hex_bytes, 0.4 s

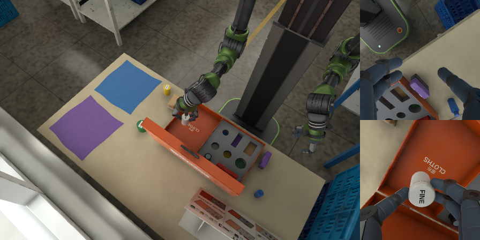R 35 1032 547, 0 100 0, 100 0 4, 30, tips 0 -23 144, 12 24 146, -12 24 146. L 544 1013 414, 0 100 0, 22 0 -98, 55, tips 0 37 146, 12 -35 146, -12 -35 147. Base. Camera 1964, 1 89 46, 100 -1 0

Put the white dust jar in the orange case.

6519E78247E77FF4A1E248008008008008008008008008008008008008008008008F7800800800800800800800800800800800800
